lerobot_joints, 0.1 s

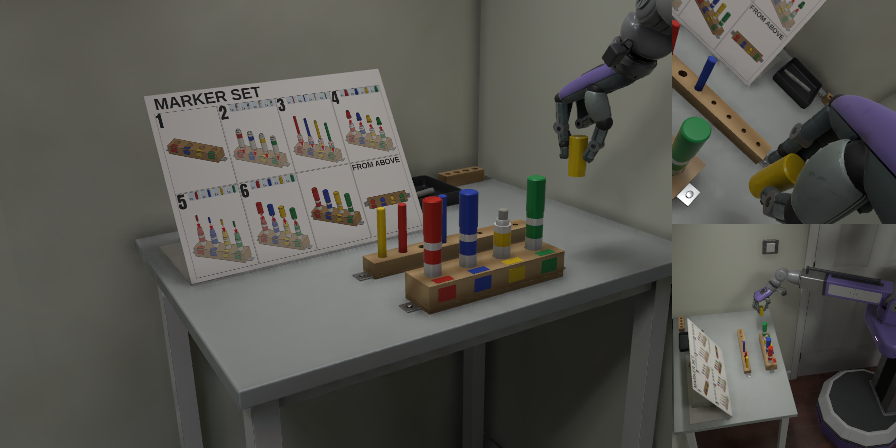R joints 25 88 100 24 -59 -42, 684 -208 170, 0 0 -100, 99 17 0, 19, tips 15 30 122, 23 64 123, 6 64 123, -8 29 65, -17 31 57. Torso joints 651. Base. Camera -82 510 425, 87 -37 -33, -41 -91 -5
{"j1.pos": 24.7, "j2.pos": 88.0, "j3.pos": 100.4, "j4.pos": 23.7, "j5.pos": -58.7, "j6.pos": -41.6, "grip.pos": 20, "thumb_x.pos": 15.1, "thumb_y.pos": 30.2, "thumb_z.pos": 121.6, "index_x.pos": 23.4, "index_y.pos": 63.8, "index_z.pos": 122.9, "middle_x.pos": 5.8, "middle_y.pos": 63.7, "middle_z.pos": 123.2, "ring_x.pos": -7.7, "ring_y.pos": 28.9, "ring_z.pos": 64.6, "little_x.pos": -17.1, "little_y.pos": 30.6, "little_z.pos": 56.8, "t1.pos": 651.4, "forward.pos": 0.0, "left.pos": 0.0, "turn_left.pos": 0.0}

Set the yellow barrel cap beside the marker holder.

{"j1.pos": 25.1, "j2.pos": 82.7, "j3.pos": 106.7, "j4.pos": 25.2, "j5.pos": -53.9, "j6.pos": -44.7, "grip.pos": 4, "thumb_x.pos": 16.0, "thumb_y.pos": 40.2, "thumb_z.pos": 118.9, "index_x.pos": 22.6, "index_y.pos": 58.8, "index_z.pos": 121.9, "middle_x.pos": 5.8, "middle_y.pos": 59.0, "middle_z.pos": 121.7, "ring_x.pos": -8.0, "ring_y.pos": 28.3, "ring_z.pos": 63.2, "little_x.pos": -16.3, "little_y.pos": 30.6, "little_z.pos": 58.2, "t1.pos": 651.4, "forward.pos": -0.1, "left.pos": 0.0, "turn_left.pos": 0.0}
